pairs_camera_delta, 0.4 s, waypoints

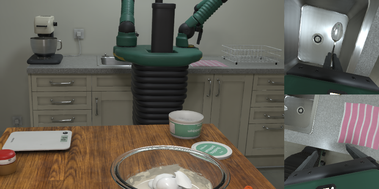R 379 -392 2696, -14 90 42, 85 -11 52, 110. L -120 -306 2849, -3 97 24, 12 24 -96, 8. Base. Camera 1401, 3 -97 -26

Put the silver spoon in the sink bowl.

R: position x=+0 y=+0 z=+0 | L: position x=-5 y=+147 z=+42 rotation rx=+0.6 ry=+0.0 rz=+0.0 grip=-8 | base forward=+0 left=+0 turn_left=+0.0
